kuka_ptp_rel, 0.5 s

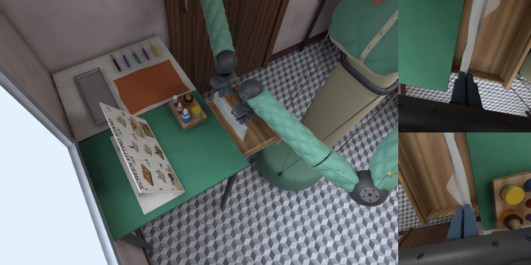R joints 72 55 -109 121 62 -68 -17, 559 -242 942, 0 0 -100, 100 1 0, 2. L joints 38 21 -70 111 43 -102 -14, 558 -72 942, 0 0 -100, -100 -1 0, 2. Torso joints 923. Base. Camera 1007 338 1880, -24 -42 -87, -87 49 0

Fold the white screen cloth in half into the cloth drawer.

R: PTP_REL {A1 0.04, A2 0.20, A3 0.01, A4 0.06, A5 0.05, A6 0.02, A7 -0.17}
R: GRIP(0.0)
L: PTP_REL {A1 -0.04, A2 -0.02, A3 -0.04, A4 0.02, A5 -0.05, A6 0.00, A7 0.05}
L: GRIP(0.0)
